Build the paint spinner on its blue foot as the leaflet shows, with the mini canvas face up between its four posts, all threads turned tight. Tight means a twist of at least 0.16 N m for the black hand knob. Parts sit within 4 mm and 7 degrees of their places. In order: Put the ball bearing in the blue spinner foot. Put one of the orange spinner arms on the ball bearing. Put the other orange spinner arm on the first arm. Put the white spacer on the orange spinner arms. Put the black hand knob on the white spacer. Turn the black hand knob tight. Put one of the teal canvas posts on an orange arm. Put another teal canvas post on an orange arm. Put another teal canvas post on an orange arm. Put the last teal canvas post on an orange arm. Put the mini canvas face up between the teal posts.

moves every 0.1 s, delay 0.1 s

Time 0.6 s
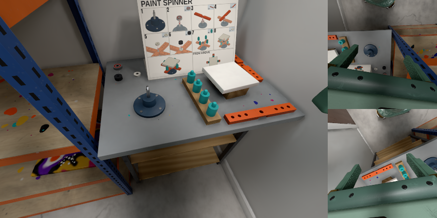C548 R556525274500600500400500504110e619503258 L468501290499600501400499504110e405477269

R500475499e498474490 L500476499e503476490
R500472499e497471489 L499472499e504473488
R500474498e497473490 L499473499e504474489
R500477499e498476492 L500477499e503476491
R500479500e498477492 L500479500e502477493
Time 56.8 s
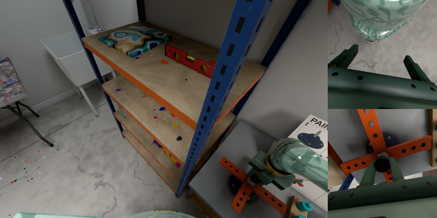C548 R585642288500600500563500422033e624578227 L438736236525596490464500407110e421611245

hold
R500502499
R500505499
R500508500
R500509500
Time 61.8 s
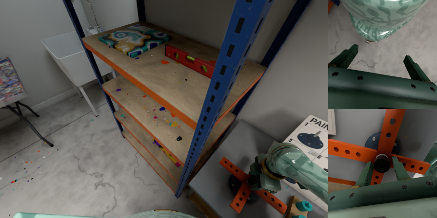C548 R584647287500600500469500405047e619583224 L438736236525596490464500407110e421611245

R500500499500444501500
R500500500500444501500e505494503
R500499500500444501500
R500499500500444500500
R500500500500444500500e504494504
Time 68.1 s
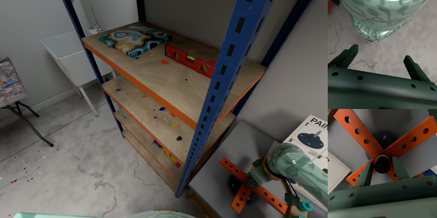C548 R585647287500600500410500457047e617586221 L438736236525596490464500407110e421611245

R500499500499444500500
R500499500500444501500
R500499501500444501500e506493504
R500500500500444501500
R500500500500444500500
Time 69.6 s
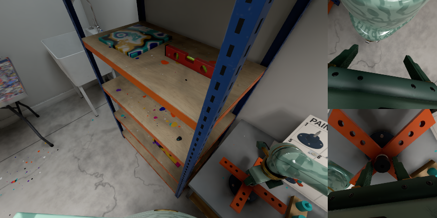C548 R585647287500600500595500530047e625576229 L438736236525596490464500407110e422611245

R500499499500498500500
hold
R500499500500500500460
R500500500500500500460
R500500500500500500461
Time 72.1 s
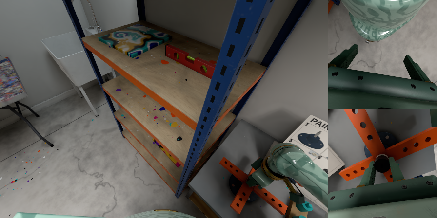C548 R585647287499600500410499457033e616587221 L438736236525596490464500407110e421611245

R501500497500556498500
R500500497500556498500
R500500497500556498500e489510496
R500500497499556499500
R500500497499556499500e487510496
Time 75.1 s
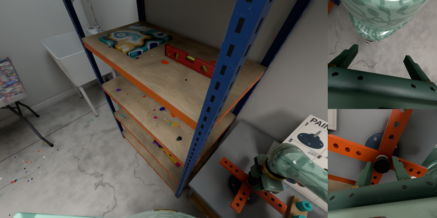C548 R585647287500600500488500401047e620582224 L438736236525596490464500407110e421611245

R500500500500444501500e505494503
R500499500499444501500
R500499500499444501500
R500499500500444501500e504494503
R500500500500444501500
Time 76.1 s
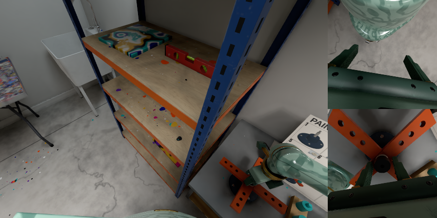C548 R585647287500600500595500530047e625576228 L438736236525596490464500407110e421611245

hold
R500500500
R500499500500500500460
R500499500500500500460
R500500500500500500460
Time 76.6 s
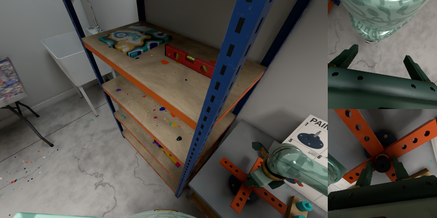C548 R585647287500600500591500541045e625576228 L438736236525596490464500407110e421611245

R500500500500500500490
R500500500500504500490
R500500500500523500490
R500500500500543500500
R500500500500554500500e496506495
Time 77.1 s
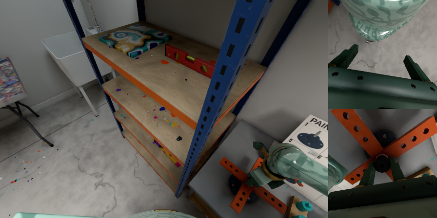C548 R585647287500600500596500530035e625576228 L438736236525596490464500407110e421611245

R500500500501556500500
R500500500501556499500
R500500500500556499500e496507496
R501500500501556499500
R501500500501556499500
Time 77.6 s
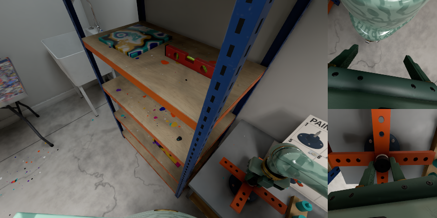C548 R585647287499600500577500437035e623579226 L438736236525596490464500407110e422611245

R501500499500556499500e494508495
R501500499500556499500
R501500499500556499500
R501500499500556498500e493509495
R501500499500556498500
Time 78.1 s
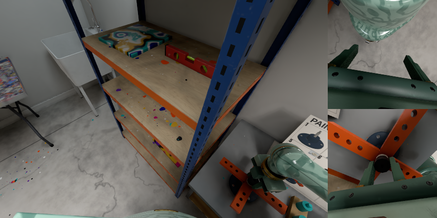C548 R585647287499600500488500401035e620582224 L438736236525596490464500407110e421611245

R501500498500556499500
R501500498500556499500e493508495
R501500498500556499500
R501500498500556499500e491510494
R501500498500556498500
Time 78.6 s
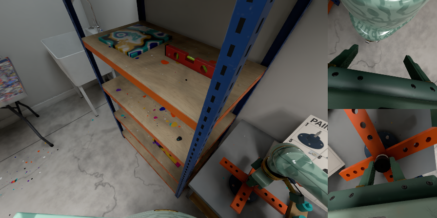C548 R585647287499600500410499457035e617586221 L438736236525596490464500407110e421611245

R501500497500556498500
R500500497500556498500e489510495
R500500497500556498500
R500500497500556498500
R500500497500556499500e488510496
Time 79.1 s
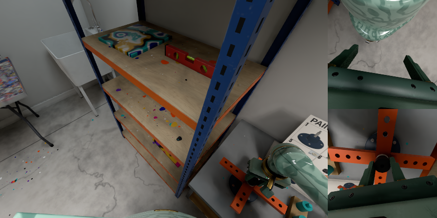C548 R585647287499600501416499554035e611591219 L438736236525596490464500407110e421611245

R500500497500556499500
R500500497499556499500e485511496
R499500497499552499512
R499500498499533499500
R499500498499513499500
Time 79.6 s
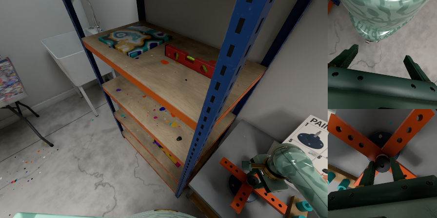C548 R585648287499600501499499600035e605597216 L438736236525596490464500407110e421611245

R500500500
R500500500500496500500
R500500500500477500500
R500500500500457500500e510493503
R500499500500446501500
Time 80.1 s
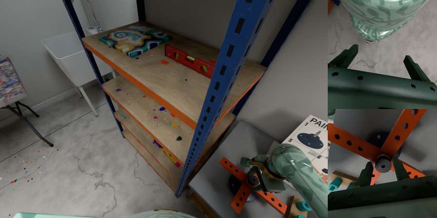C548 R585648287500600500498500600047e605596217 L438736236525596490464500407110e422611245

R500499500499444501500e512491504
R500499500499444500500
R500500500499444501500
R500500500500444501500e511490504
R500500500500444501500
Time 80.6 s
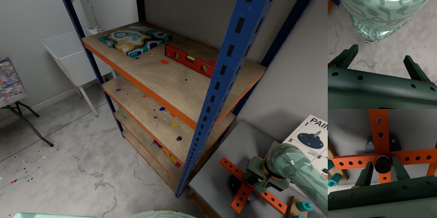C548 R585648287500600500415500553047e612591219 L438736236525596490464500407110e421611245

R500500500500444501500e508492504
R500499500499444501500
R500500500499444500500e507492505
R500499500500444500500
R500499500500444501500e507493504
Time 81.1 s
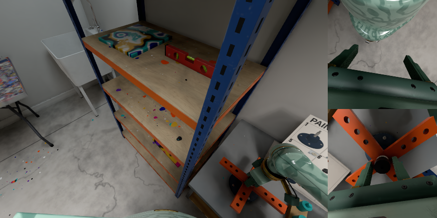C548 R585648287500600500406500466047e617586222 L438736236525596490464500407110e421611245

R500499500499444501500
R500500500499444501500
R500500500500444500500e506492504
R500500500500444501500
R500499499500444501500e504494503
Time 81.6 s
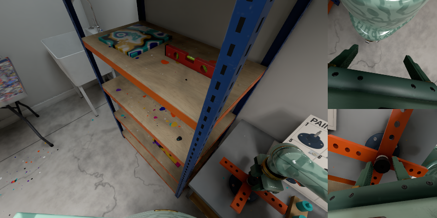C548 R585648287500600500488500401047e620582224 L438736236525596490464500407110e421611245

R500499500500444501500
R500500500500444500500
R500500500500444500500e504494505
R500500500499444500500
R500499500499444501500
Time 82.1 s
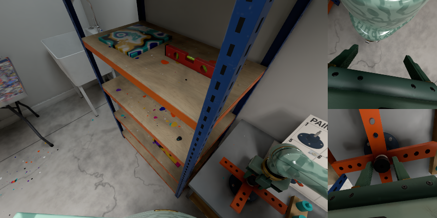C548 R585648287500600500578500437047e623579226 L438736236525596490464500407110e421611245

R500499500499444501500e503495503
R500500500500444501500
R500500500500448501500
R500499500500467500500
R500499500500487500500
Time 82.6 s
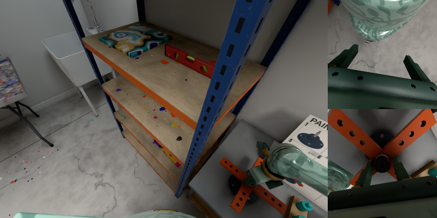C548 R585648287500600500595500530047e625576229 L438736236525596490464500407110e421611245

R500500500
hold
R500500500500500500460
R500499500500500500460
R500499500500500500460
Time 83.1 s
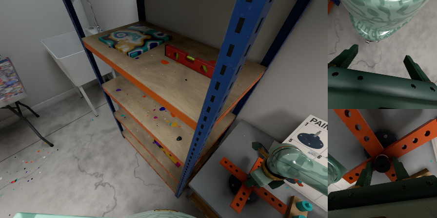C548 R585648287500600500591500541042e625575229 L438736236525596490464500407110e421611245

R500499500500500500490
R500499500500504500490
R500499500500523500490
R500499500500543500500e497505496
R500500500501554500500
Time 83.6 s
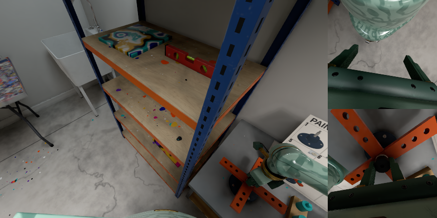C548 R585648287500600500593500536033e625575229 L438736236525596490464500407110e421611245

R500500500501556499500
R500499500500556499500e496507496
R500499500501556499500
R501499500501556499500
R501499500500556499500e495507495
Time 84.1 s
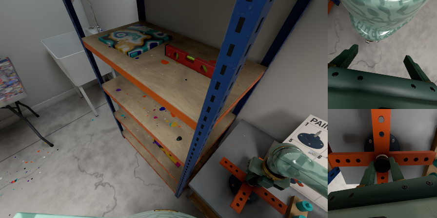C548 R585648287499600500577501436033e623579226 L438736236525596490464500407110e421611245

R501499499500556498500
R501500499500556498500
R501500499500556498500e494507495
R501500499500556498500
R501500498500556498500e493509495
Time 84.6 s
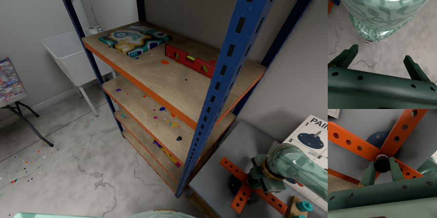C548 R585648287499600500488500401033e620582224 L438736236525596490464500407110e421611245

R501500498500556498500
R501500498500556498500e492509495
R501500498500556498500
R501500498500556498500e491510495
R501500497500556498500
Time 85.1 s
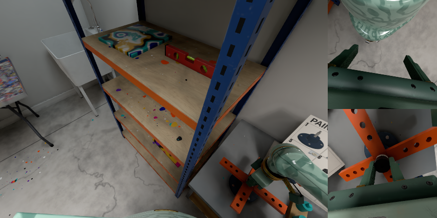C548 R585648287499600501409499458033e617586221 L438736236525596490464500407110e421611245

R501500497499556498500e490510495
R500500497499556498500
R500500497499556498500
R500500497499556498500e489510496
R500500497499555498500
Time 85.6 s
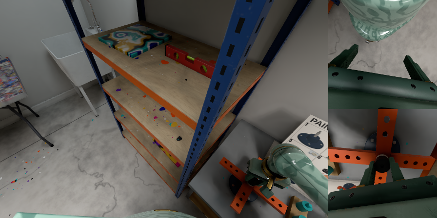C548 R585648287499600501411499545033e612591219 L438736236525596490464500407110e421611245

R500500497499555498500e486511496
R500500497499556499500
R499500497499553499515
R499500498499534499500
R499500498499513499500
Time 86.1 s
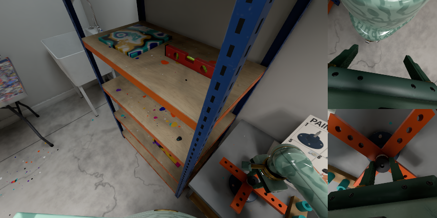C548 R585648287499600501499499600034e605596216 L438736236525596490464500407110e422611245

hold
R500500500500496500500
R500499500500479500500e504498501
R500499500499460500500
R500499500499450501500
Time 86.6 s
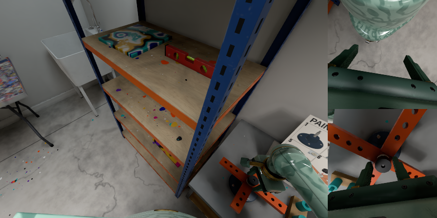C548 R585648287500600500499500600048e605596217 L438736236525596490464500407110e421611245

R500500500499448501500e512491503
R500500500500448501500
R500500500500448501500
R500499500500448501500e510491504
R500499500500448500500
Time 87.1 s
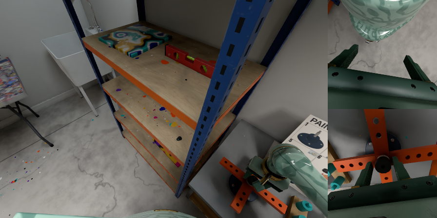C548 R585648287500600500420500560048e612591219 L438736236525596490464500407110e421611245

R500499500500448500500e508492504
R500500500499448500500
R500500500499448501500e508492505
R500500500499448501500
R500500500500448501500e507492504
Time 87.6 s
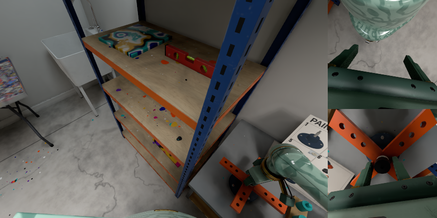C548 R585648287500600500404500471048e616587221 L438736236525596490464500407110e421611245

R500500500500452501500
R500499499500469500500
R500499500500488500500
hold
R500500500500500500500
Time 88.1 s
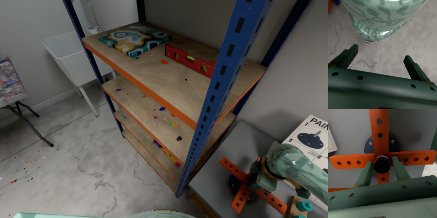C548 R585648287500600500441500419048e619584223 L438736236525596490464500407110e421611245

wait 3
R499500501500500500460
R499500501500500500460
R500499501500500500460
R500499500500500500490
R500499500500504500490
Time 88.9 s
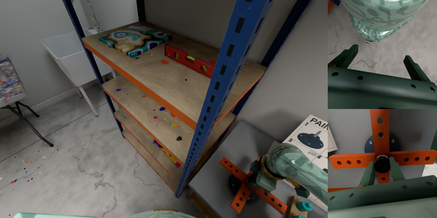C548 R585648287500600500442500419034e619584223 L438736236525596490464500407110e421611245

R500499500500522500490e495505497
R500499500500541500500
R500499500500552499500
R500499500501554499500e492509495
R500499500501554499500
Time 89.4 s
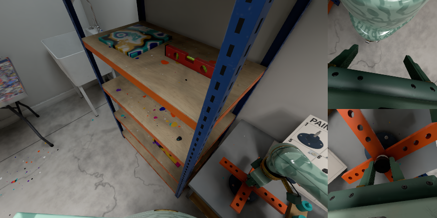C548 R585648287500600500406500465034e617586222 L438736236525596490464500407110e421611245

R500499500501551499500
R499500500500533499500
R500500500500514499500
hold
hold
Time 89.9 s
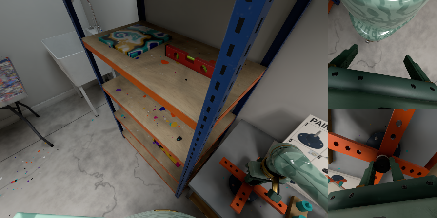C548 R585648287500600500402500520033e614589221 L438736236525596490464500407110e421611245

R499499499500503500519
hold
R500500500
hold
R500497500
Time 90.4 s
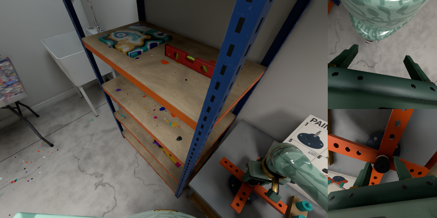C548 R585648287500600500402500522052e614589221 L438736236525596490464500407110e421611245

R501485499e505495499
R505472496501501500500
R514469489500508500500
R524474481500516500497
R532483475500524500500e514472469
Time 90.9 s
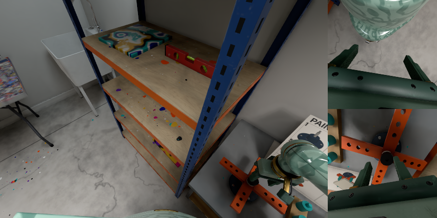C548 R588638284500600500404500529052e619584219 L438736236525596490464500407110e421611245

R536491471500530500500e504479460
R540497467499533500500e494486455
R543500465499533499500e486491454
R542503465499534499500e481497458
R539508468499533499497
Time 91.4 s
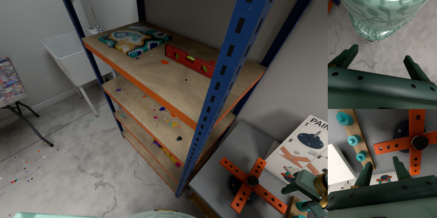C548 R608634269499600500433499574049e619574199 L438736236525596490464500407110e421611245

R533517472499526499500
R527526477499519498500
R517530485500510499500
R508528492
R503518497
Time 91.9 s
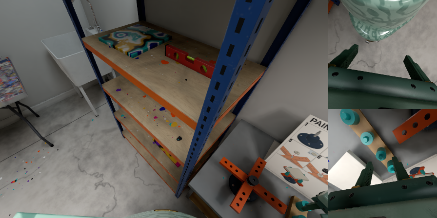C548 R621645258499600500463500593046e610577187 L438736236525596490464500407110e421611245

hold
R500501500
hold
R500502500
R499514499e493510502
R499526499e488516504
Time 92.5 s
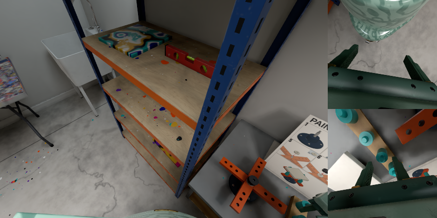C548 R622649258500600500463500593046e608579187 L438736236525596490464500407110e421611245

R499531499
R499528499
R499517499
R499506499
hold
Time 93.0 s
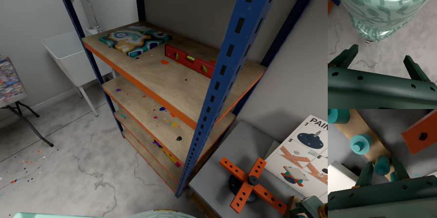C548 R621661257500600500463500593046e603586190 L438736236525596490464500407110e421611245

hold
R500499500500500500460
R500499500500500500460
R500499500500500500460
R500500500500500500490
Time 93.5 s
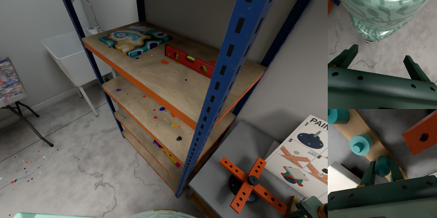C548 R621662257500600500463500593032e603586189 L438736236525596490464500407110e421611245

R500498500500500500490
R500486501500501500490
R500472501
R497459503
R492452507
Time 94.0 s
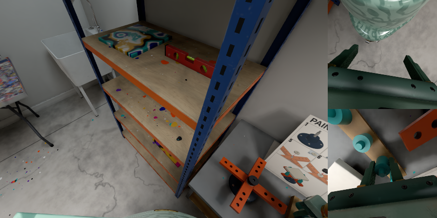C548 R621658257500600500463500593031e605584188 L438736236525596490464500407110e421611245

R484453515
R475460523
R467474531e525492529
R461486536e523499540
R458495538e520504547
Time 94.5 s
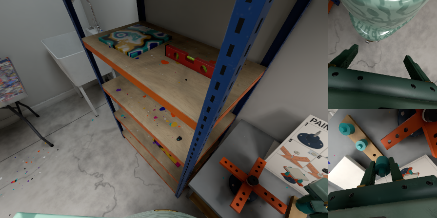C548 R611635266500600500463500593031e616575194 L438736236525596490464500407110e421611245

R457498538e515507550
R457499537e507513552
R457499537e497520551
R457500538501500501500e487526550
R457502538e479529549
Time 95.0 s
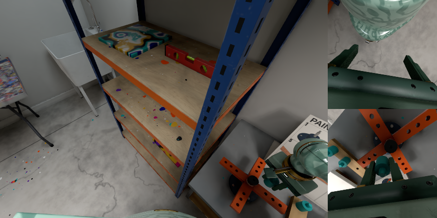C548 R590634284500600499463501593031e622580220 L438736236525596490464500407110e421611245

R458507536e473530544
R461513533e469528537
R473518523501500500500e472523521
R486521511
R495515503
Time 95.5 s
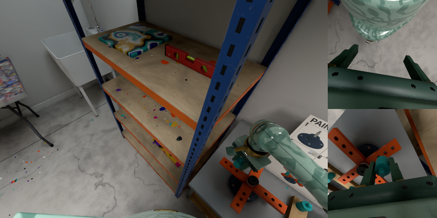C548 R572638300500600499463501593031e609593240 L438736236525596490464500407110e421611245

hold
hold
hold
R500503500
R501506500
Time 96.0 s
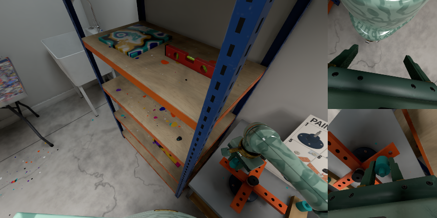C548 R570643302500600500463500593031e606596239 L438736236525596490464500407110e421611245

R501509500
R501510500
R500512499
R500511499
R500507500
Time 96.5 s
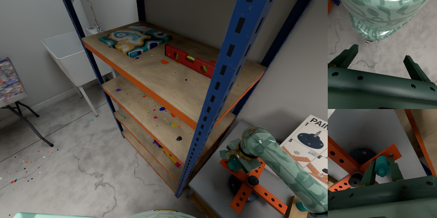C548 R570648302500600500463500593031e604597238 L438736236525596490464500407110e421611245

hold
hold
R500501499500500500517
hold
hold
